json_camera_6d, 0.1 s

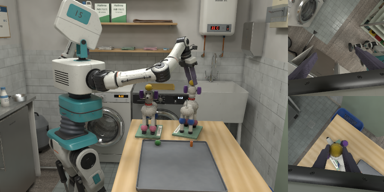R 301 -85 1566, 30 87 38, 44 23 -87, 42. L -486 -345 2020, -1 97 26, 68 19 -71, 128. Base. Camera 621, 1 -97 -25
{"right": {"position": [0.301, -0.085, 1.566], "rotation": [0.846, -0.432, 0.313, 0.438, 0.228, -0.870], "gripper": 0.042}, "left": {"position": [-0.486, -0.345, 2.020], "rotation": [0.731, -0.170, 0.661, 0.682, 0.191, -0.706], "gripper": 0.128}, "base": [0.000, 0.000, 0.000]}

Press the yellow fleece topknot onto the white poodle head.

{"right": {"position": [0.301, -0.076, 1.568], "rotation": [0.846, -0.431, 0.313, 0.438, 0.228, -0.870], "gripper": 0.027}, "left": {"position": [-0.485, -0.345, 2.020], "rotation": [0.731, -0.170, 0.661, 0.682, 0.191, -0.706], "gripper": 0.128}, "base": [0.000, 0.000, 0.000]}
